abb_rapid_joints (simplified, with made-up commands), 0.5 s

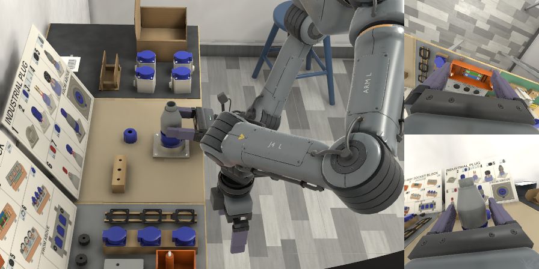R joints -16 -5 -14 46 41 65 -153, 331 -203 92, 98 -10 16, -11 -99 0, 76. L joints 54 64 -91 122 -68 -31 142, 290 290 212, 0 0 -100, 0 100 0, 94. Torso joints 679. Base. Camera 573 1152 1271, -18 -73 -66, -98 21 3
T_ROB_R: MoveAbsJ [-16.0,-5.2,-13.9,46.2,41.4,65.0,-153.1], v10, fine, tool0;
T_ROB_R: g_MoveTo 75.9;
T_ROB_L: MoveAbsJ [53.5,64.2,-91.0,121.9,-67.5,-30.7,141.6], v10, fine, tool0;
T_ROB_L: g_MoveTo 94.0;
Set_torso [679.5];
Set_base [0.0,0.0,0.0];

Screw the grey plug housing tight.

T_ROB_R: MoveAbsJ [-22.1,1.8,-24.0,61.5,42.5,44.2,-155.4], v150, fine, tool0;
T_ROB_R: g_MoveTo 69.9;
Set_base [-0.1,-0.2,0.0];
